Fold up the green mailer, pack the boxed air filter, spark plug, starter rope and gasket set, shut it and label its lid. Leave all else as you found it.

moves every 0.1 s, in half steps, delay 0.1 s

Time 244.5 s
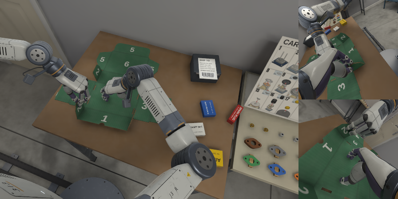C560 R473673351500600502403499524075t515502624i524591625m506592625r490540565l478539559e539635279 L439661343494597475403500523000t517461624i528449625m506449624r490459556l478459551e343589348

L511516531459500509500
L509518533461500509500e549536516
L511522535465502509500
L511530539t500472487i490517491
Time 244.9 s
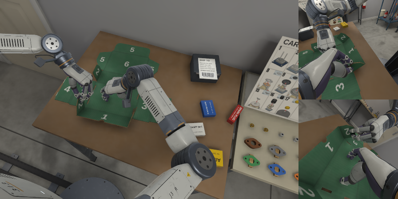C560 R473673351500600502403499524075t515502624i524591625m506592625r490540565l478539559e539635279 L441662348488585449403500523000t518461624i528449625m505448624r490457556l478458551e353598351

L511538543496500502500
L509550543510500499500
L507560538516500497500
L506556526516502497500
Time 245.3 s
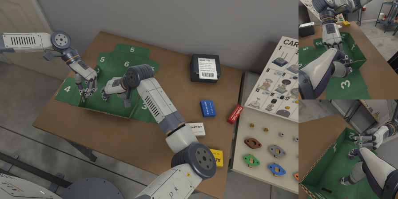C560 R473673351500600502403500524075t515502624i524591625m506592625r490540565l478539559e539635279 L442667354488585449403500523000t518460624i527449625m505448625r490457556l478458551e357601352

L501538512
hold
hold
hold
L498498500510500497500t500486495i495509497m500505498e486480499
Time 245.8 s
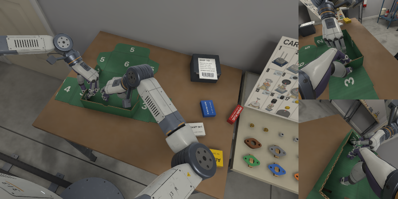C560 R474673351500600502403500524075t515502624i524591625m506592625r490540565l478539559e539635279 L443671357489588454403500523000t517460624i527449625m505448625r490457556l478458551e359603352

L498480498520500496500t499500500i500501500m500501500
L495466490528500494500t500502500i501498500m500498500
L497460486530500494500t500504500i502496500m500496500
L497458482529500492500t499509500i500488499m500489500r500501502l500501501
